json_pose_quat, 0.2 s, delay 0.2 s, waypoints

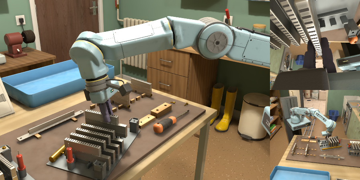R 725 132 105, -23 8 -97, -33 -95 0, 11. Base. Camera 616 791 476, 4 -92 -40, -100 -5 1
{"arm": {"position": [0.725, 0.132, 0.105], "rotation": [0.021, -0.979, 0.164, 0.121], "gripper": 0.011}, "base": [0.000, 0.000, 0.000]}

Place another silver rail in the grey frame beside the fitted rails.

{"arm": {"position": [0.725, 0.132, 0.098], "rotation": [0.020, -0.980, 0.157, 0.118], "gripper": 0.000}}
